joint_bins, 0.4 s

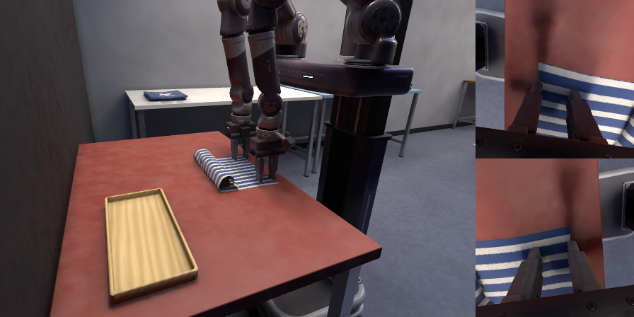R joints -22 50 42 103 -1 -15 -68, 285 -98 813, -1 0 -100, -100 -1 1, 34. L joints -23 44 53 95 0 -11 -66, 283 93 813, -1 0 -100, 100 0 -1, 34. Torso joints 824. Base. Camera 685 785 1174, -38 -85 -36, -92 40 3

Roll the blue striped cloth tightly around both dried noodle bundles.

128 127 127 127 132 128 124 66 129 128 128 127 131 125 124 65 128 128 128 128
